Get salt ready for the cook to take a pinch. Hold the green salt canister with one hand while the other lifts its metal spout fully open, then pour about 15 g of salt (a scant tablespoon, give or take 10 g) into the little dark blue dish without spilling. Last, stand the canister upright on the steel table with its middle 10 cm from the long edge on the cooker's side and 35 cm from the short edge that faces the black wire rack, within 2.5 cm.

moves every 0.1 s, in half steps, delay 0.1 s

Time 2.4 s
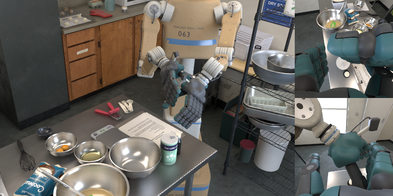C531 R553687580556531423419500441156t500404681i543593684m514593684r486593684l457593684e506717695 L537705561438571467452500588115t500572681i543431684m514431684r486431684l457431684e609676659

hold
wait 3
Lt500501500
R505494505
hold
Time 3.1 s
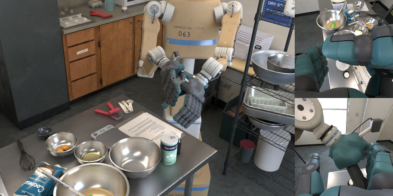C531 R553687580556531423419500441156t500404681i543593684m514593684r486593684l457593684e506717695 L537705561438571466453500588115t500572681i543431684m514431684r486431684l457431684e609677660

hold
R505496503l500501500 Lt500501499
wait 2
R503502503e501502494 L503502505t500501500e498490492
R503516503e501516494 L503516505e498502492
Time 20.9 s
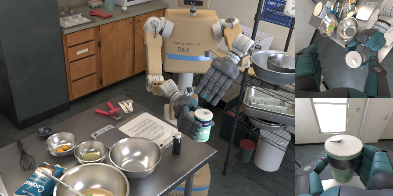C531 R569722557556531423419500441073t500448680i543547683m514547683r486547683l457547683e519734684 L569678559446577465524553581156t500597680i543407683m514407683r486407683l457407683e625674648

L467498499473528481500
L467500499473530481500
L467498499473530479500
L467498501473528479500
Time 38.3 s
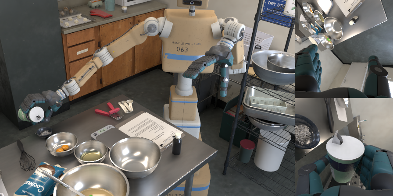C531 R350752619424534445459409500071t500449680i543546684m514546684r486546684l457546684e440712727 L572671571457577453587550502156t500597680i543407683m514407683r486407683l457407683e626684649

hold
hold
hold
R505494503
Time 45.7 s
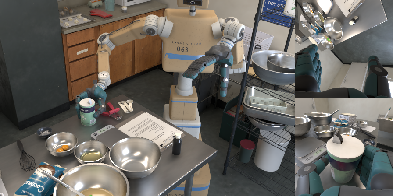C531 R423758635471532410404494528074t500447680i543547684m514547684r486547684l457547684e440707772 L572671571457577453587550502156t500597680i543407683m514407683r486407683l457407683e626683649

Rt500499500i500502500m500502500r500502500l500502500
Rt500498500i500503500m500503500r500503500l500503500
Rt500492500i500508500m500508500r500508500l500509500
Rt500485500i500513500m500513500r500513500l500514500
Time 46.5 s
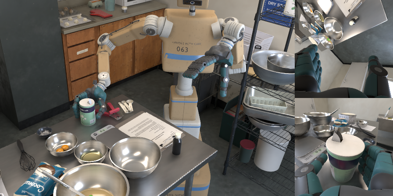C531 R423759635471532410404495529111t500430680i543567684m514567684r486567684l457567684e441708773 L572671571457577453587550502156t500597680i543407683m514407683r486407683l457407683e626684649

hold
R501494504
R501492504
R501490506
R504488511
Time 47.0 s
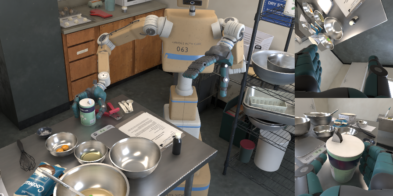C531 R423758635471532410404495529111t500430680i543567684m514567684r486567684l457567684e440707773 L572671571457577453587550502156t500597680i543407683m514407683r486407683l457407683e626684649

R507484521
R509480531
R511474543
R513470552
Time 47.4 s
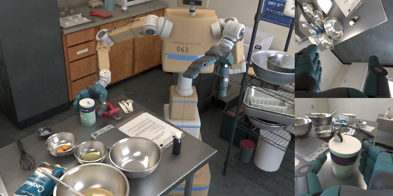C531 R424755641471532410404495529112t500430680i543567684m514567684r486567684l457567684e437698776 L572671571457577453587550502156t500597680i543407683m514407683r486407683l457407683e626684649

R517466560
R519464561
R519464559
R515468550
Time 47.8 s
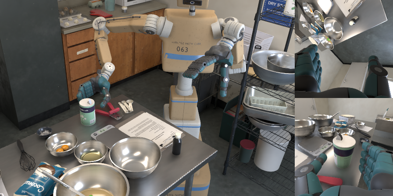C531 R428748654471533410404495529112t500430680i543567684m514567684r486567684l457567684e432675777 L572671571457577453587550502156t500597680i543407683m514407683r486407683l457407683e626683649

R510476537
R507484521
hold
R501492504
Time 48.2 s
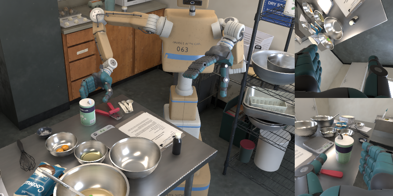C531 R430746658471532410404495528112t500430680i543567684m514567684r486567684l457567684e430664772 L572671571457577453587550502156t500597680i543407683m514407683r486407683l457407683e626683649

hold
R501494504
hold
hold
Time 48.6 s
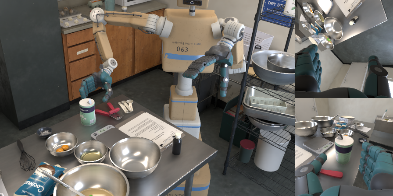C531 R430745659471532410404495529112t500430680i543567684m514567684r486567684l457567684e430664772 L572671571457577453587550502156t500597680i543407683m514407683r486407683l457407683e626683649

hold
hold
hold
hold
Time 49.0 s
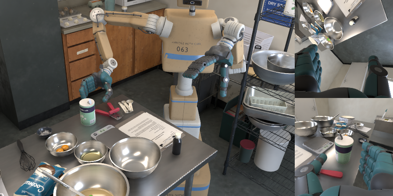C531 R430745659471532410404495529112t500430680i543567684m514567684r486567684l457567684e430664772 L572671571457577453587550502156t500597680i543407683m514407683r486407683l457407683e626683649

done
